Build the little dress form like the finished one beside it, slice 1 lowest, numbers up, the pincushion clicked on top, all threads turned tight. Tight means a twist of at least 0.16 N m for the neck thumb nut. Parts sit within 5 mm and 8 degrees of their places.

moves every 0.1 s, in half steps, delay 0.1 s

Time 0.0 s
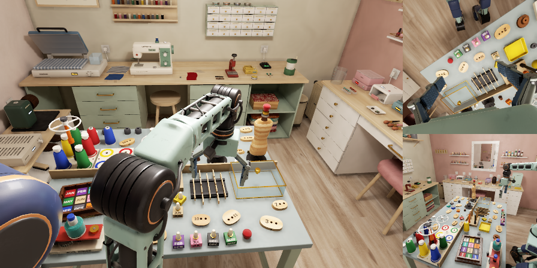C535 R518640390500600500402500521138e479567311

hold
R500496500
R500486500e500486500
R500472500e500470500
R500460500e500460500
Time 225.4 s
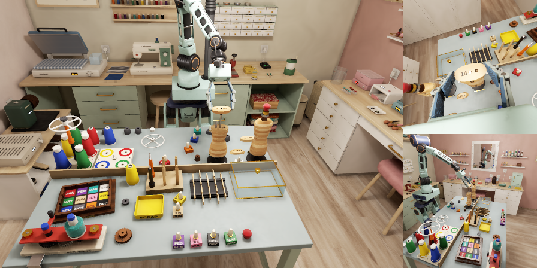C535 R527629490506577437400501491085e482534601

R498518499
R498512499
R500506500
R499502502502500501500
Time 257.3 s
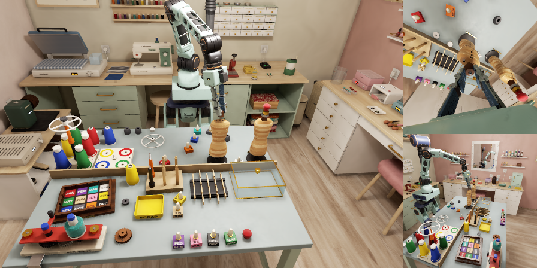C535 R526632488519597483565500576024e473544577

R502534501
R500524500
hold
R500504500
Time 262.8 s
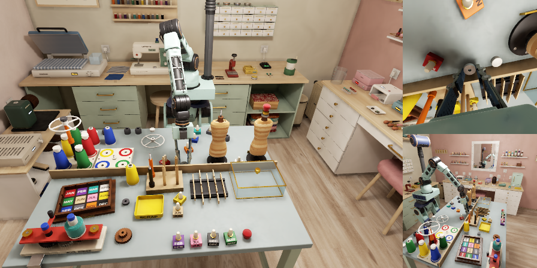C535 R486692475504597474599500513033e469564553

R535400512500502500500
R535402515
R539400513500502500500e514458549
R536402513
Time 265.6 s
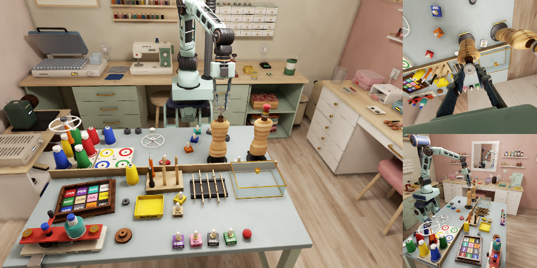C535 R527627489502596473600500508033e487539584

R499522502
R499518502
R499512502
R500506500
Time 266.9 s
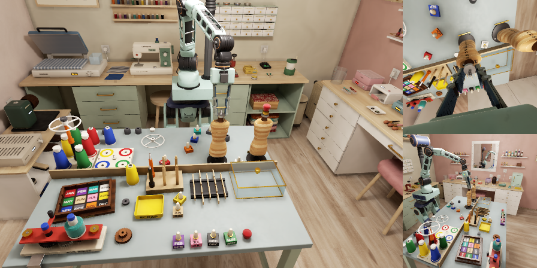C535 R527633489502596474600500508033e487540582

R499506502e492502495
R499510502e492502495
Re498502496
hold
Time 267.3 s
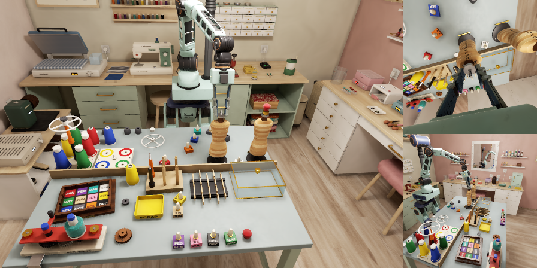C535 R527634489502596473600500508033e486540582

hold
R500502500501500498511
hold
R500502500
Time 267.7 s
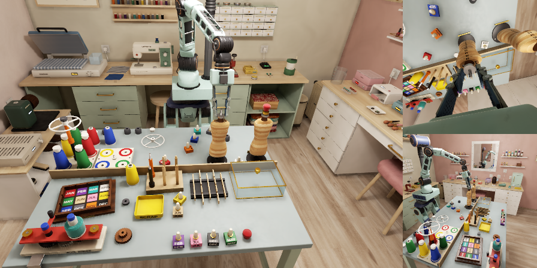C535 R527634489502596474600500508041e486541582

hold
R500486504
R498462511
R482454524
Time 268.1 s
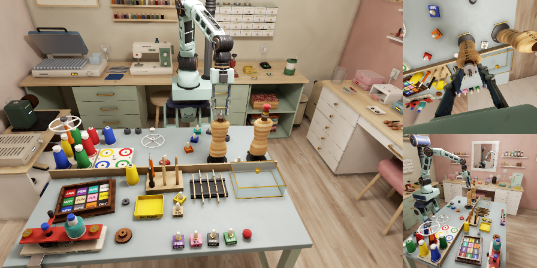C535 R527632489503596474600499508044e486540582

R453468541
R430492553
R416514556
R414526555502500501500
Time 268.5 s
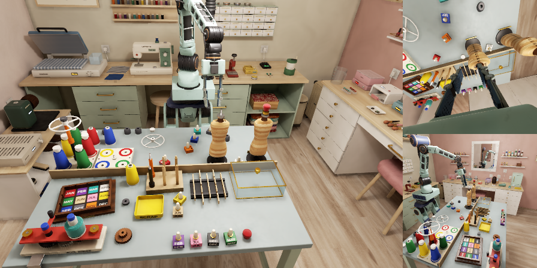C535 R515627499503596473600499508044e485536595

R414528555
R414528555
R414530555
R414530555
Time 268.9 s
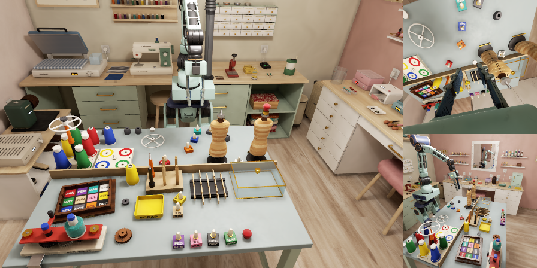C535 R496634511503596473600499508044e486533609

R413528552
R410530550
R409530547
R409532545503498502500
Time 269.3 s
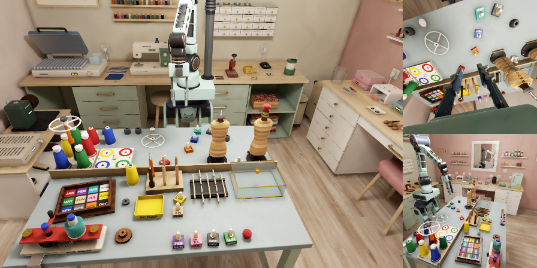C535 R477640522503596473600499508044e489532617

R406534541
R405534535503500502500
R404534532504500500500
R405534528503500502500
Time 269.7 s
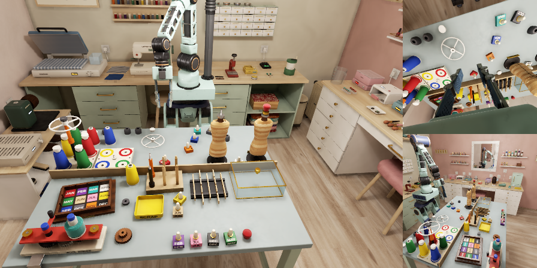C535 R456647531503597475600500509044e486532616

R401536526505500503500
R401536523506500501500
R400536518506498501500
R400536513505498503500
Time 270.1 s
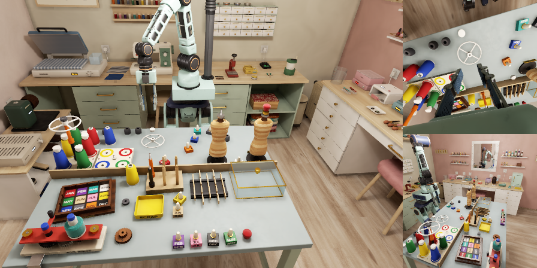C535 R434655537503598479600499510044e477533608

R402536510505500503500
R401538507506500501500e430526461
R399538503508500503500e424532462
R400538499507500504500e429536463
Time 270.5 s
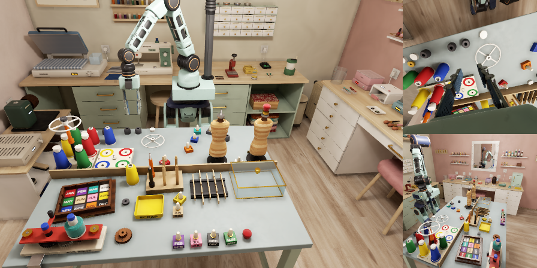C535 R412664539502599484599499511044e462538598

R402538498505498503500e434540462
R402538498506498501500e433544463
R401538497508500503500
R402536495507500504500
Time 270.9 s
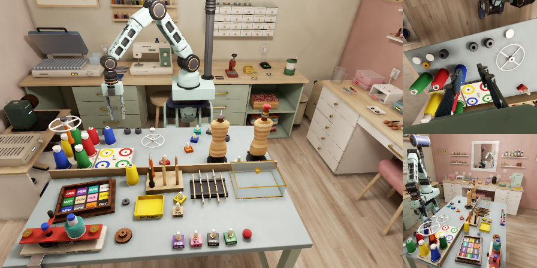C535 R390672538502599490599499512044e446547590

R402536498505498503500
R401538497505498503500
R403538496505500503500
R402538498508500503500
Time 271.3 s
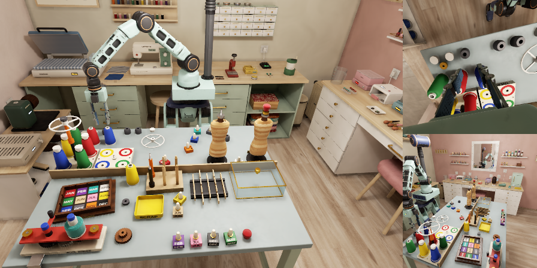C535 R369680538501600495599500513044e432561583

R401538497508500503500
R413534496505498503500
R434524499
R461514499501500503500
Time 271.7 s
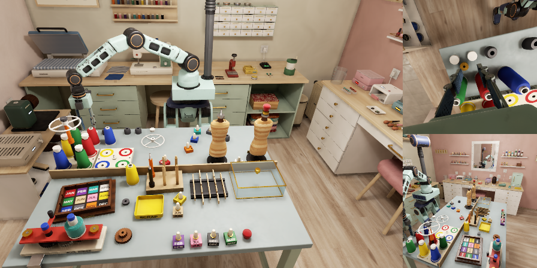C535 R349688537501600500599499514044e419580578

R484504499
R497500498
hold
hold
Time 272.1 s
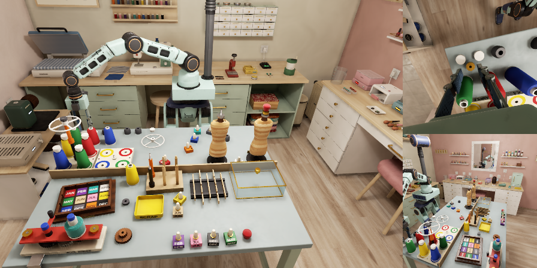C535 R346689537500600500599500514044e416585577

R501500498500500500493
hold
hold
hold
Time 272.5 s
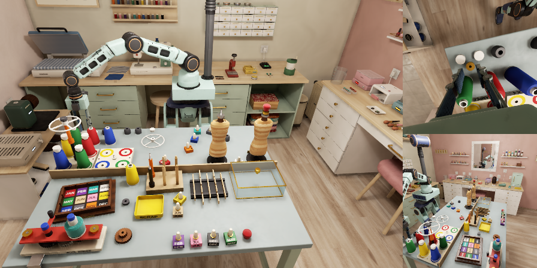C535 R346689537500600500599500514037e416585577

R498510499
R498526499
R500540500
R501542498
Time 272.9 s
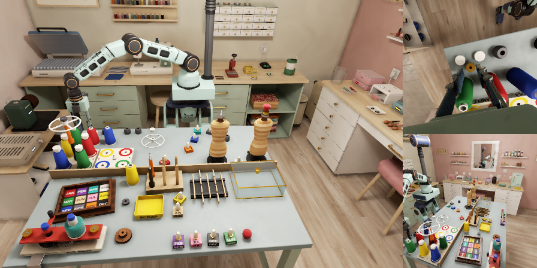C535 R345693537500600500599500514037e416587577

R500538500
R500526500
R500514500
hold
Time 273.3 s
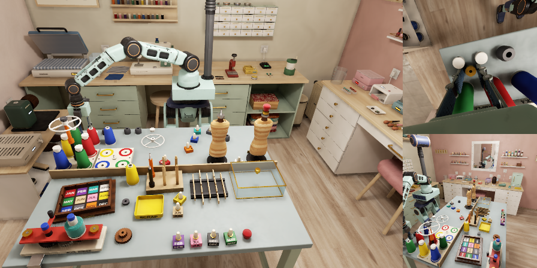C535 R346700537500600500599500514037e414591576

hold
hold
R500500500499500502486
R500500500
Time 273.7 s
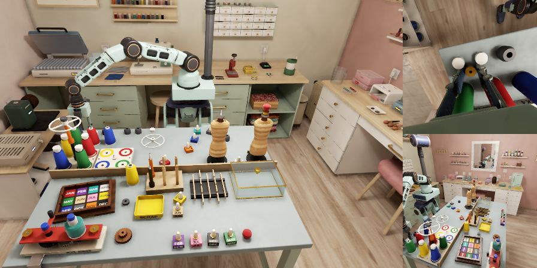C535 R346700537500600500599500514037e414591576

hold
hold
hold
hold
R500496500500500500490
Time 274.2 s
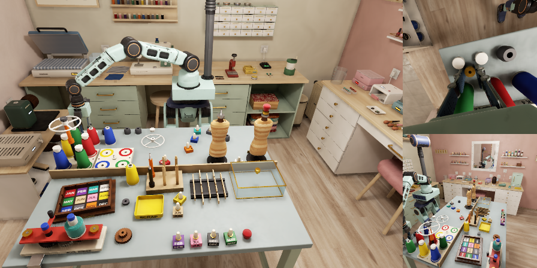C535 R346700537499600500599501514029e414590576

R503472499
R506444499500496500500
R519420493502484501500
R532408487503474499500
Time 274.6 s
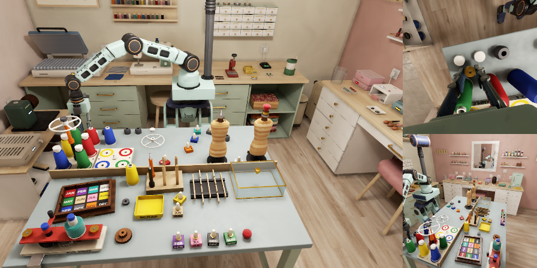C535 R346692537499600500599501517028e416586577

R542404481501468498500
R549408481501466498500
R561420481501464498500
R573430477501464498500
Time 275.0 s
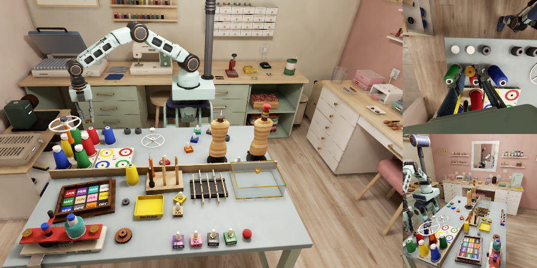C535 R356672533499600500592501540028e424572579

R584442475500464500500
R589450475500464500500
R593456475501466498500
R596460475501466498500
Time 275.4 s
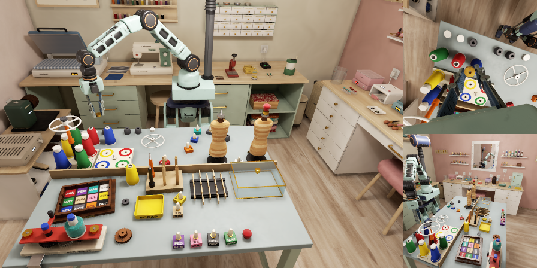C535 R375659527498600500577502564028e436558582

R599464474501464498500
R599468474501466498500
R599472474501468498500
R597474473501468498500
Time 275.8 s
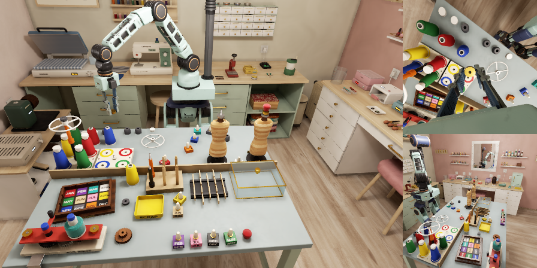C535 R397652522498600500558501581028e447549585

R601474473501466498500
R601474473501466498500
R600474475501468498500
R600474475499468497500
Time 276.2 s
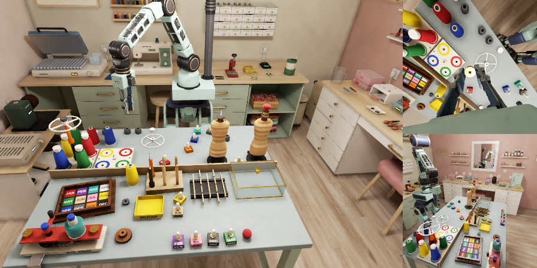C535 R419646516499600500536500593028e457543587

R601474473499468497500
R601474473500466500500
R600476475500466500500
R601474473501468498500
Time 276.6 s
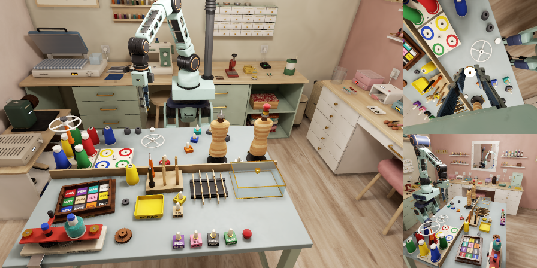C535 R441641510499600500511500599028e465540589

R600474472501468498500
R597476473500468500500
R600474475498468499500
R600474475499468497500
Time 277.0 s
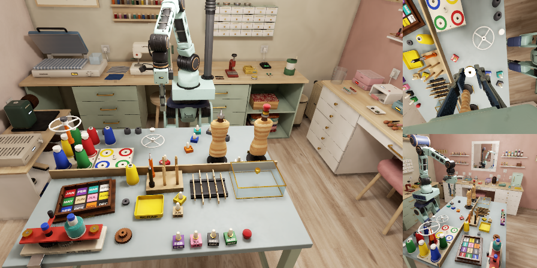C535 R463635504499600500486500599028e471539588

R599474474501468498500
R597476473500468500500
R601476473500466500500
R600476475501468498500
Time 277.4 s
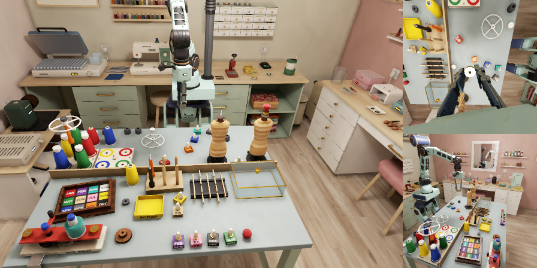C535 R485629499499600500462500593028e475540585

R601474473499468497500
R601474473498466499500
R600474475500466500500
R600476475500468500500
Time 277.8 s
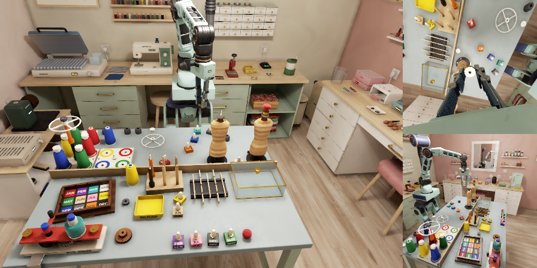C535 R508624493499600500440500580028e480543577

R587482477498472499500
R573488482499476497500
R547506489501484498500
R520524494
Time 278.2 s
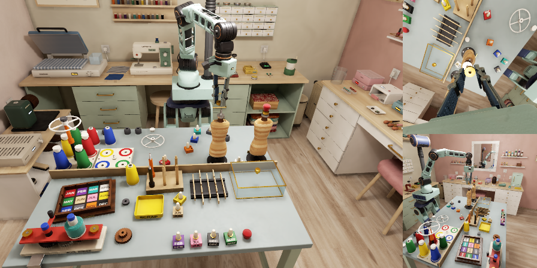C535 R526620488499600500425500566028e486548568

R504518498498498499500
hold
hold
R500500500
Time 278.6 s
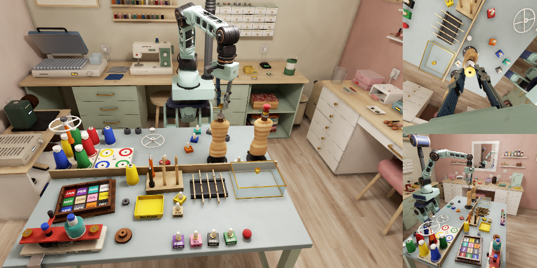C535 R527624488500600499424500565028e487550566

R500502500
R498508499
R498514499
R498516499
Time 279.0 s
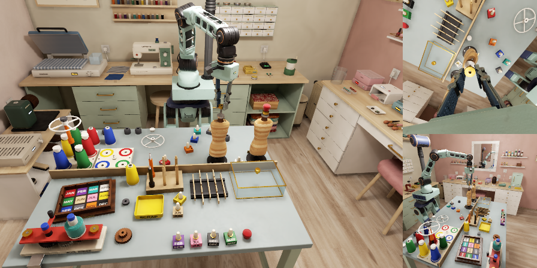C535 R527625488500600500424500565028e487550566

R500514500
R500508500
hold
hold
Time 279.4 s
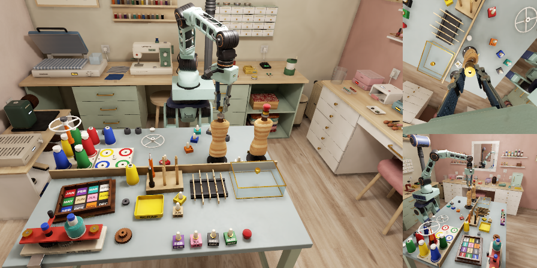C535 R527627488500600500424500565028e486550566

R500512500
R500522500
R500522500
R499514502
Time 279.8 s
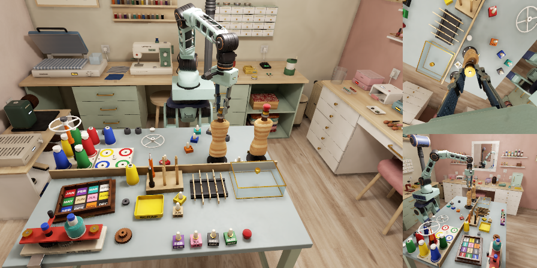C535 R527630488500600500424500565028e486550566

R500508500
hold
hold
R500504500500546500500
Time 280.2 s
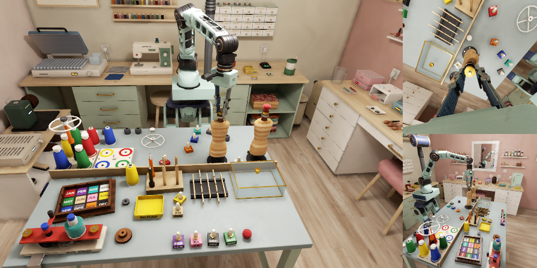C535 R527631488500600499424500565028e486550565

R500504500500590500500
R500504500500606500500
R500504500500606500500
R500504500502604501500
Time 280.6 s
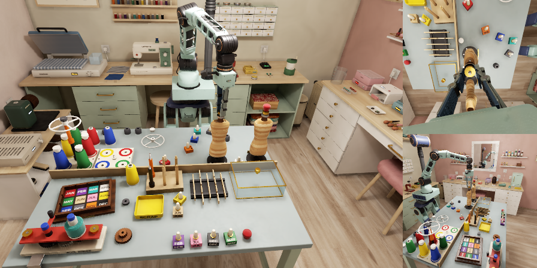C535 R527631488500600499476501597028e489549567

R501504498502608501500e513500501
R501504498500606500500
R501504498500606500500
R501504498500606500500
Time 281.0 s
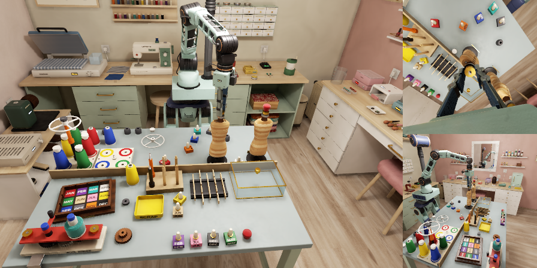C535 R527631488500600500553500585028e492549568

R501504498500606500500
R501504498500608500500
R501504498500606500500
R501504498500608500500
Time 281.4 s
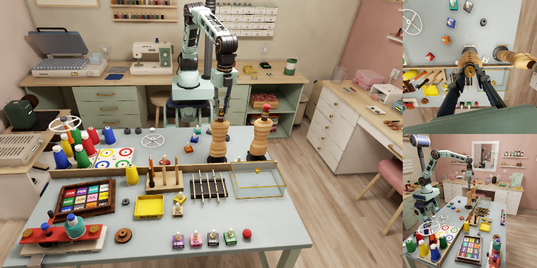C535 R527631488500600500598500521028e496548569

R499504497500606500500
R499504497500606500500
R499504497500606500500
R499504497499606502500
